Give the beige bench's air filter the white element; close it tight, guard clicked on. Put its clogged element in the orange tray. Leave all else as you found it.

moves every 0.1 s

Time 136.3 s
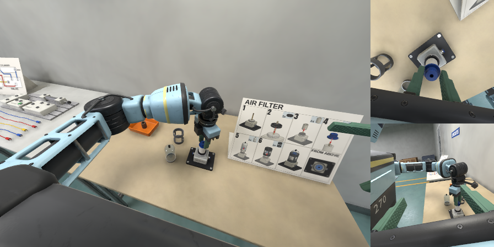C542 R571549281406507533532491594110e621603213 L520610333500600499549499413032e444558322 E515542

L500500500500445500500
L500500500500445500500
L500500500500446500500
L500500499500446500500
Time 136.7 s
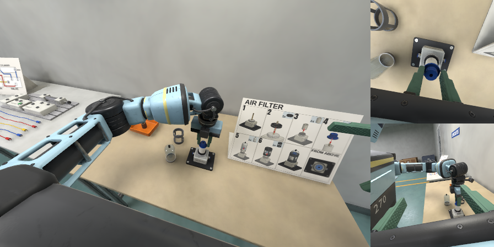C542 R571549281406507533532491594110e621603213 L520610333500600499597500477032e444560321 E515542

L500500500500445500500
L500500500500445500500
L500501500500445500500
L500500500500445500500e501501500
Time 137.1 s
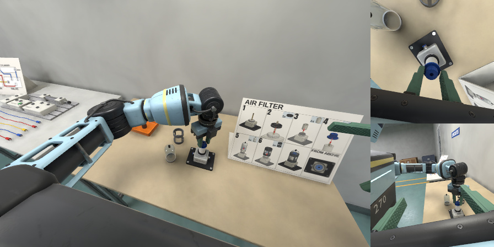C542 R571549281406507533532491594110e621603213 L520610333500600499583500556032e444562321 E515542

L500500500500445500500
L500500500500445500500
L500501499500449500500
L500500500500468500500
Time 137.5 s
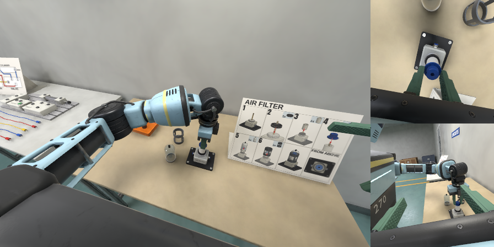C542 R571548281406507533532491594110e621603213 L520610333500600500521500598032e445564321 E515542

hold
L500500500500498500500
hold
hold
L500500500500501500468
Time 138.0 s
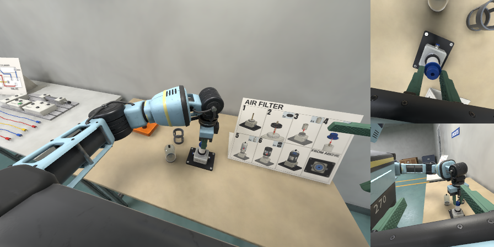C542 R571548281406507533532491594110e621603213 L520610333500600500516500599032e445564321 E515542

hold
hold
hold
L500500500500504500500
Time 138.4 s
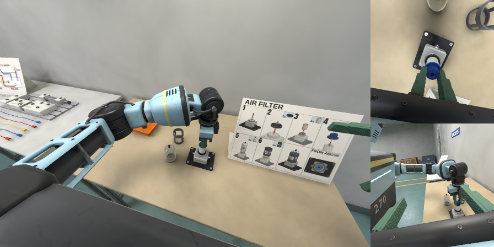C542 R571548281406507533532491594110e621603213 L520610333500600500517500599023e445564321 E515542

L500500500500523500500
L500500500500543500500
L500500500500553500500
L500500500500555500500
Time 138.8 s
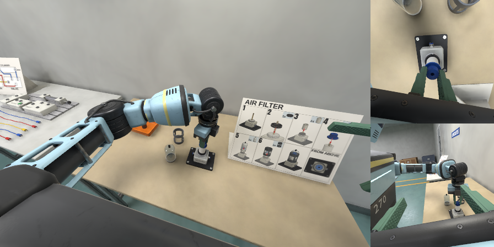C542 R571548281406507533532491594110e621603213 L520610333500600500565500576023e444563321 E515542

L500500501500555501500
L501500501500555501500
L501500501500555500500
L501500501500555500500
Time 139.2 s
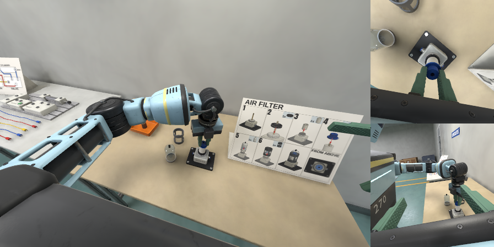C542 R571548281406507533532491594110e621603214 L520610333499600499600501502023e444560321 E515542

L502500502500555500500
L502500502500555500500
L502500501500555500500
L502500500500556499500
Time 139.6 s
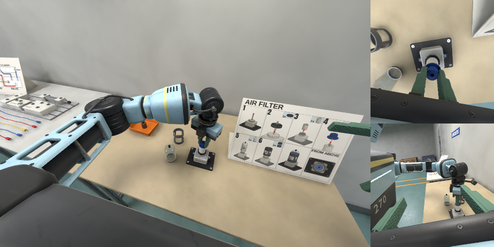C542 R571548281406507533532491594110e621603213 L520610333499600499569500428022e444559322 E515542

L502500500500556499500
L502500500500555500500
L503500500500555500500
L503500500500555500500
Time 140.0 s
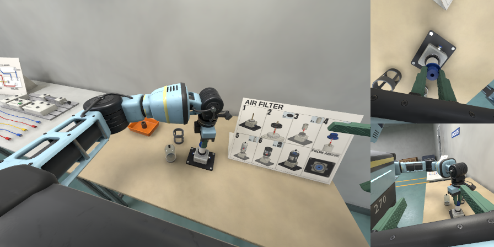C542 R571548281406507533532491594110e621603213 L519610333499600500493500400022e444557322 E515542

L503500500500555500500
L503500500499555500500
L502500500499556500500
L502500500500555500500
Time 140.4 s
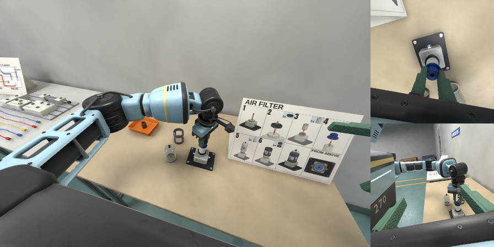C542 R571548281406507533532491594110e621603213 L520610334500600500422499438022e444556322 E515542

L502500499500555500500
L502500499500555500500
L502500499500555500500
L502500499500556500500
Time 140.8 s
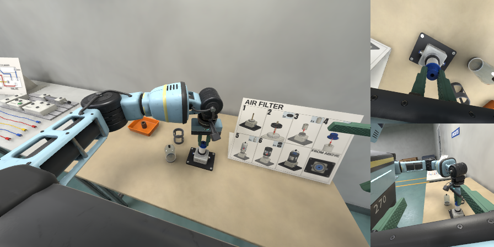C542 R571548281406507533532491594110e621603213 L520610333500600500401500516022e444555322 E515542

L502500499500556501500
L502500499500555501500
L502500500500555500500
L502500500500551500500
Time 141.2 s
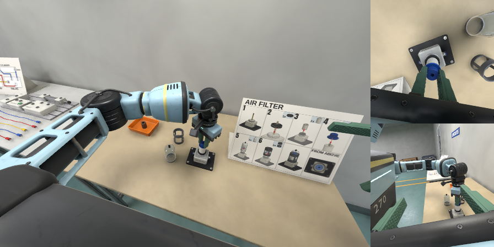C542 R571548281406507533532491594110e621603213 L520611333500600499445500584022e444554322 E515542

L502500500500532500500
L502500500500512500500
hold
hold
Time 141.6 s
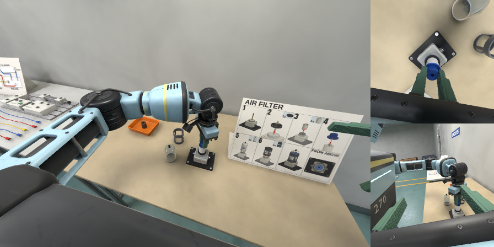C542 R571548281406507533532491594110e621603213 L520611333500600499472501596022e444554322 E515542

L500500500
hold
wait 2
L501500500500500500514
L501500500500500500510
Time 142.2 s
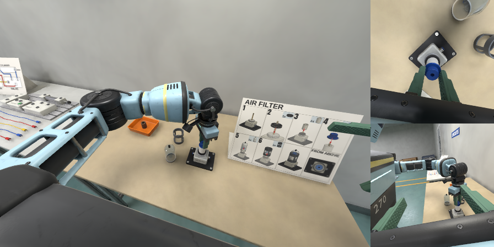C542 R571548281406507533532491594110e621603213 L520611333500600499472501596032e443554322 E515542

hold
hold
L500500500500498500500
L500500500500482500500
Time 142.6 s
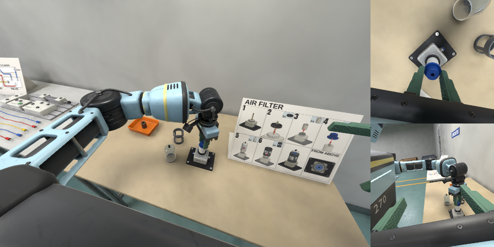C542 R571548281406507533532491594110e621603213 L520611333500600499467501595032e444554322 E515542

L501500500500462500500
L501500500500451500500
L500500500500448500500
L500500500500448500500
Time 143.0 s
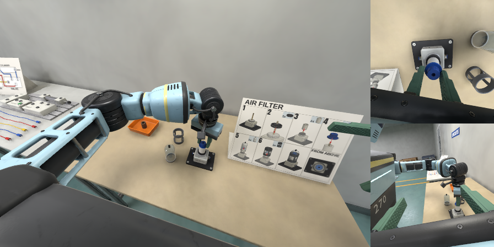C542 R571548281406507533532491594110e621603213 L520610333500600500413500549032e444555322 E515542

L500500500500448500500
L500500500500448500500
L500500500500448499500
L500500500500448499500
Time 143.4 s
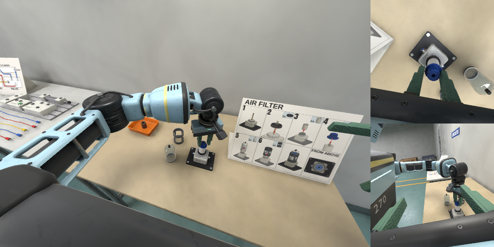C542 R571548281406507533532491594110e621603213 L520610333500600500404500473032e444556322 E515542

L499500500500448500500
L500500500500448500500
L500501500500448500500
L500501500500448500500
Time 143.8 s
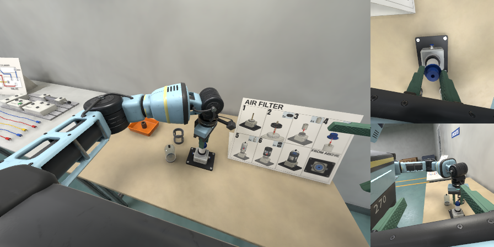C542 R571548281406507533532491594110e621603213 L520611333499600500451499413032e444557322 E515542

L500500500500448500500
L500500500500448500500
L500500500500448500500
L500500500501448500500e499500500
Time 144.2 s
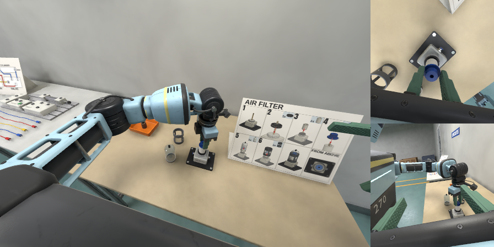C542 R571548281406507533532491594110e621603213 L520611333499600499528500404032e444559321 E515542

L500500500501449500500
L500500500500449500500
L500500500500448499500
L500500500500448499500
